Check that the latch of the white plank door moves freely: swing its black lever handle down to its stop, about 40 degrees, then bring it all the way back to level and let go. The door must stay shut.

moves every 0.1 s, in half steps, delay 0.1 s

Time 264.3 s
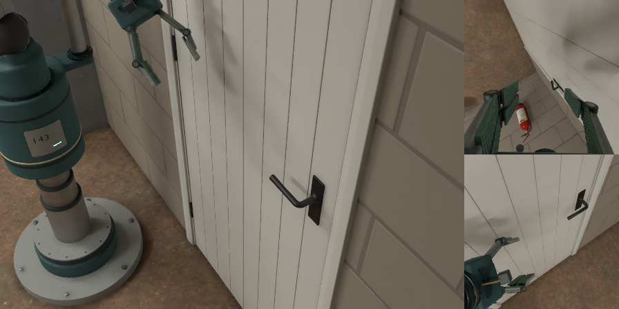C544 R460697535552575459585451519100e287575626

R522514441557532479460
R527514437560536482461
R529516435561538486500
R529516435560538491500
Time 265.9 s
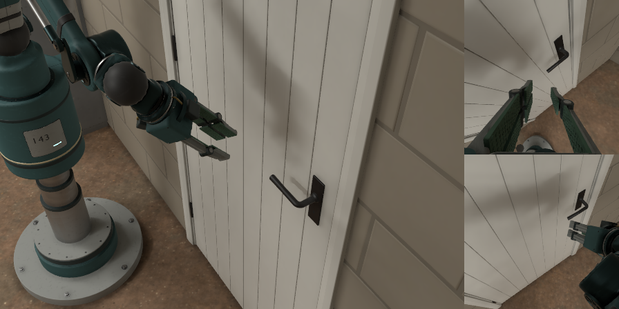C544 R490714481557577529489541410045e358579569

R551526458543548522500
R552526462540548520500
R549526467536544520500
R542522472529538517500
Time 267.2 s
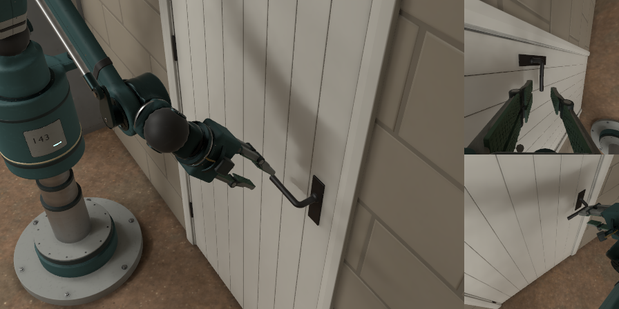C544 R508724468555575535436566460045e376593549

R537548523
R538552527
R540554527
R537552523
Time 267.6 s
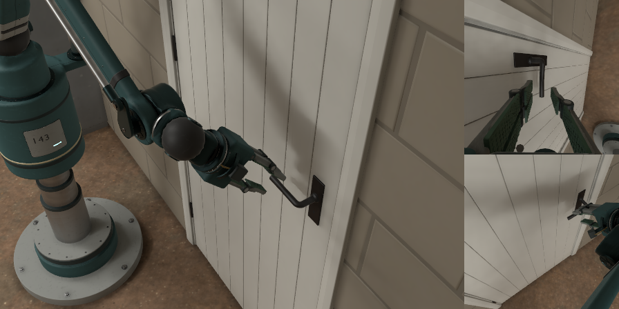C544 R516734473556575535436566460045e382597546

R532544521
R525534516498500501460
R515520511500500500460
R508510506500500500460
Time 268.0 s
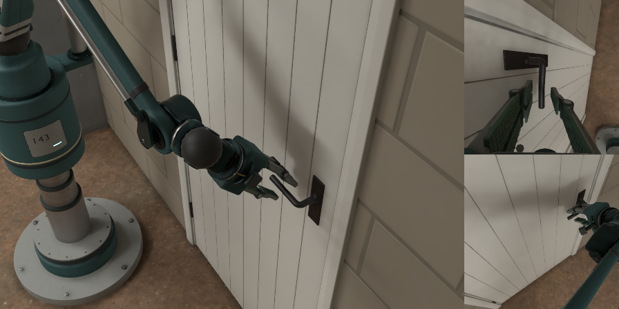C544 R523745478556575535436566460045e389601544

R504506501500500500460
R502502501
hold
hold
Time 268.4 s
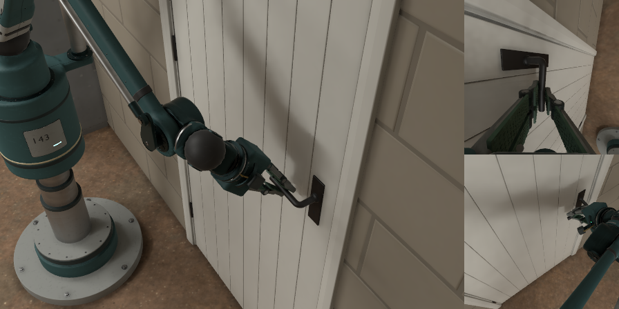C544 R524746479556575535437566460015e390602544

hold
hold
R502506501493502496500
R503514503485502491500
R505520503478502487500
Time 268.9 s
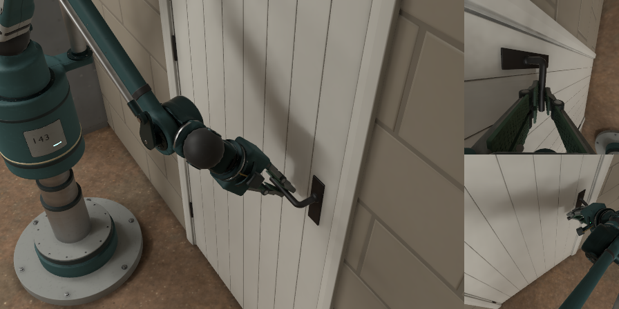C544 R524747479558575532438566457015e390601545

R506522500475502484500
R506522500475500484500
R508522498475500484500
R508524498475500484500
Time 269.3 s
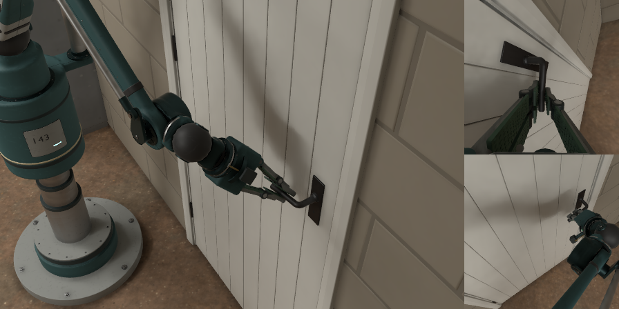C544 R525752478567572516447563443015e388598548

R509524496475500484500
R509522496475500484500
R511522495478500485500
R511520493478500487500
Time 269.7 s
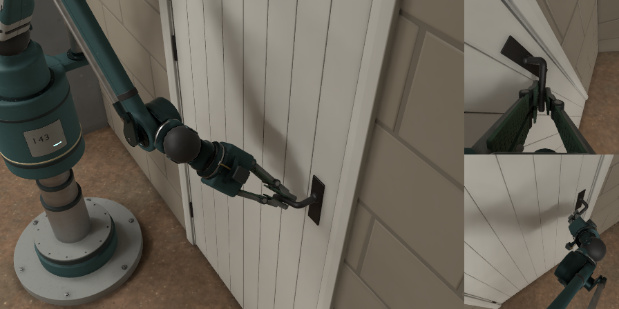C544 R526756477578563501456556430015e389598549

R511518493480500489500
R509514496486500493500
R508510498491502496500
R508510498
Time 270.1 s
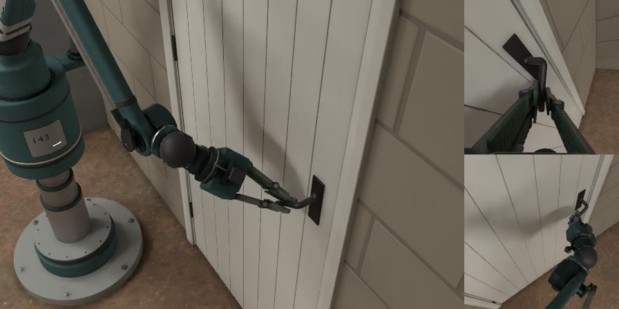C544 R526758475583556493460550423015e392601547

R508510498493500498500
hold
hold
R506506500501500504500
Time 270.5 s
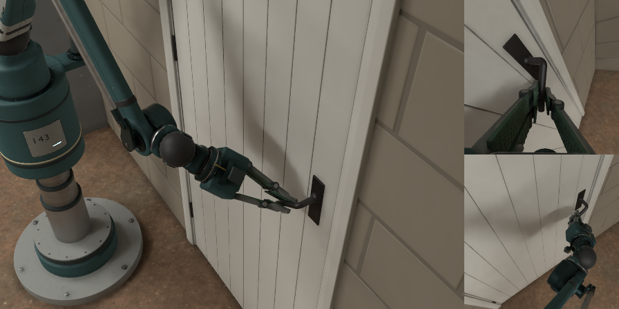C544 R526758475583555492460549423015e392601548

R503500503510498508500
R502494508521498515500
R501488510527498518500
R499486511527500518500
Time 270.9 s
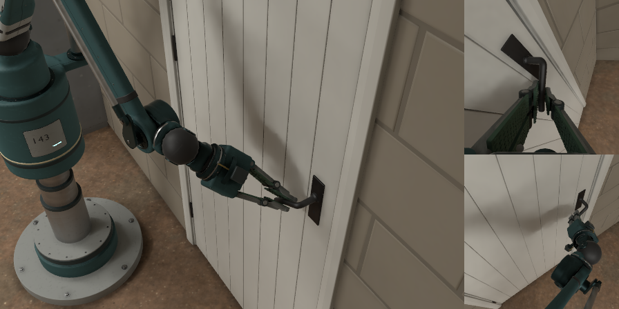C544 R526757476578563499456554428015e390599549

R500486508527500516500
R500484508527502516500
R502484508526502514500
R502482508526502514500
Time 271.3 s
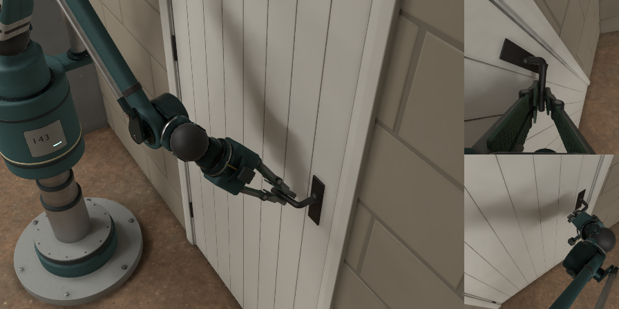C544 R525752478568572515447561441015e388598549

R502482506526502514500
R501482504524502512500
R502484501521502511500
R502488501517502508500
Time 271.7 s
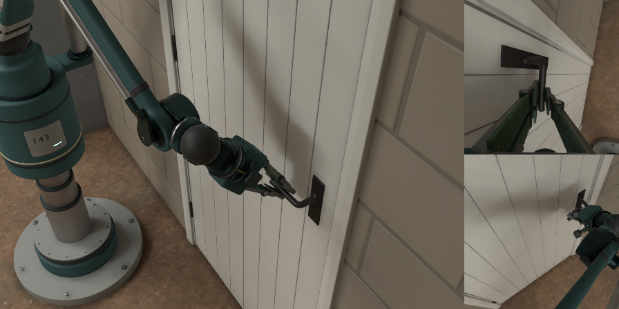C544 R524748479558576529439565454015e389600547

R502492501512502505530
R502496501507502502500
hold
R502500501501502498500
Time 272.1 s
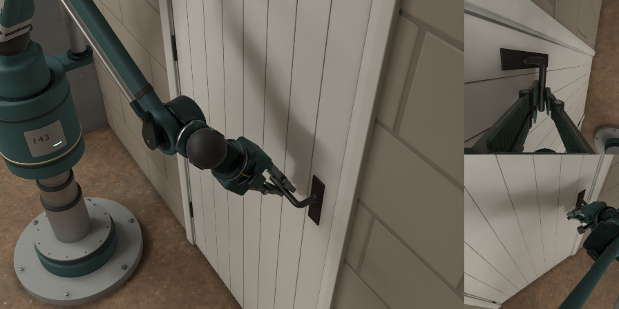C544 R524746479555576535436565459015e390602544

hold
hold
hold
hold
hold
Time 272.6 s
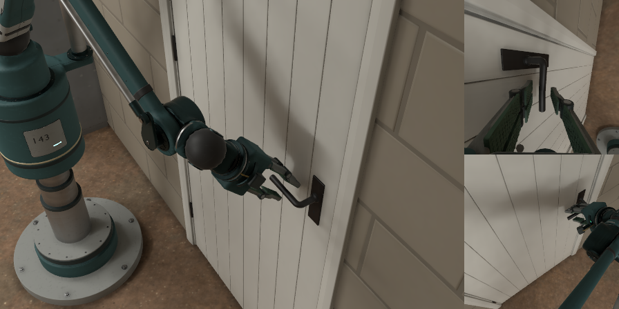C544 R525746479556575535436566460045e390602544

R488486493
R475470484
R463450477
R458440472500500500535
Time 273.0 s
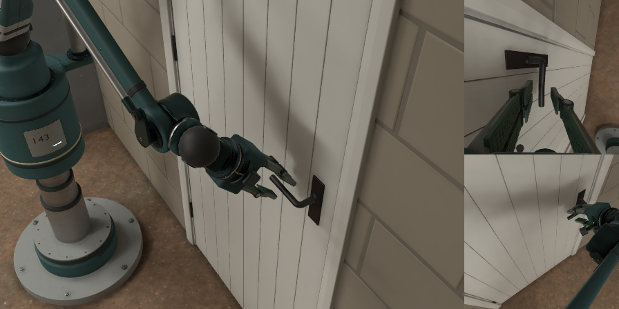C544 R521741476556575535436566460045e388600545

R451434469
R453436469
R455440470
R460446473
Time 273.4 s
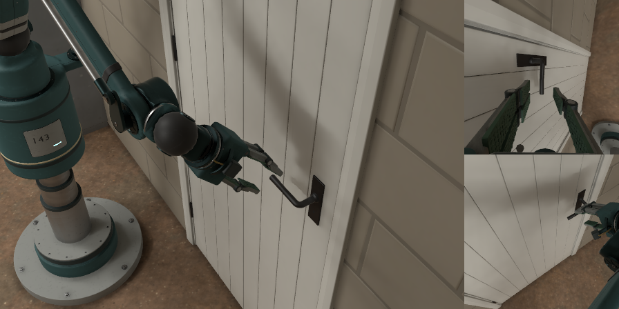C544 R510727470556576535436566460067e379594548

R470458481
R478470485
R490484492
R497496497
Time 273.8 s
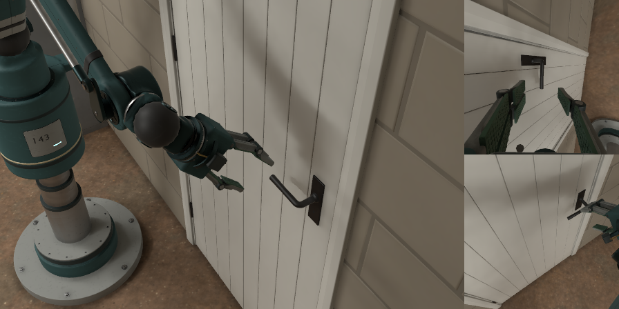C544 R504718466556575535436566460080e373591550

hold
hold
hold
hold
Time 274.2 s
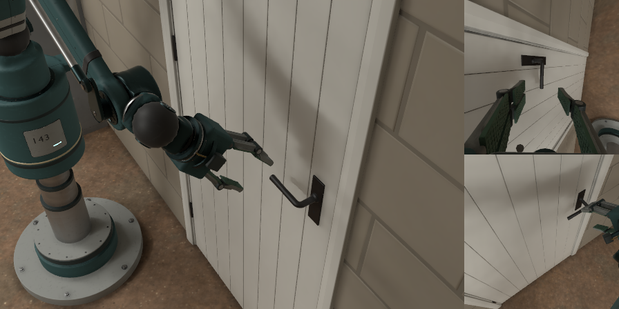C544 R504718466556575535436566460080e372591550

hold
hold
hold
hold
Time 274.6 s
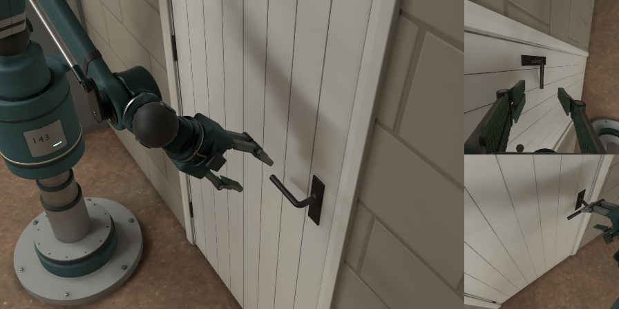C544 R504718466556575535436566460080e372591550

done
